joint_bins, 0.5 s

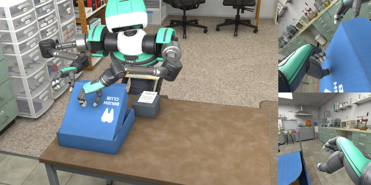R joints 101 71 -81 142 7 -83 129, 587 -201 181, 77 24 -59, 58 -66 48, 50, tips 15 14 125, 21 79 125, 4 80 125, -13 79 121, -28 81 110. L joints 107 18 -61 59 100 -71 -38, 689 -20 179, 6 -20 -98, -25 95 -21, 30, tips 14 -25 124, 21 -69 125, 4 -69 125, -12 -70 121, -28 -72 109. Torso joints 79. Base. Camera 1814 587 926, -83 -27 -49, -29 96 -5

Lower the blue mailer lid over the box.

160 134 137 123 184 152 55 134 128 128 128 128 128 128 128 128 128 128 128 128 128 128 128 120 135 127 143 125 133 133 84 128 128 128 128 128 128 128 128 128 128 128 128 128 128 128 128 128 128 128
